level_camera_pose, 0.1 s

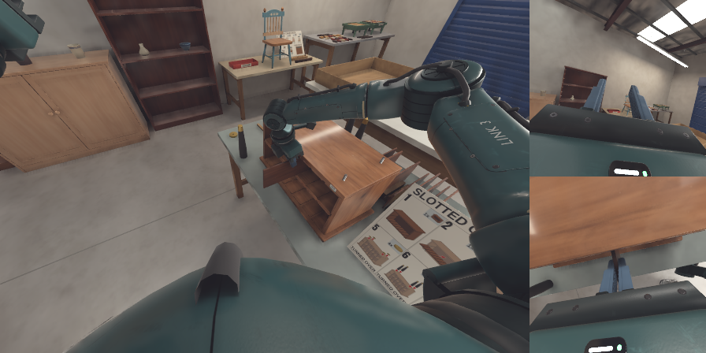R 96 426 462, 31 94 16, 46 0 -89, 5. L -346 -19 356, -8 -46 89, 100 0 9, 42. Base. Head -11 47. Camera 648, 0 73 68, 100 0 0
R524607366531594516546500411005 L413495339492454589600500509042 B500500500 E500500

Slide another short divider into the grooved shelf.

R524607365531594516546500411020
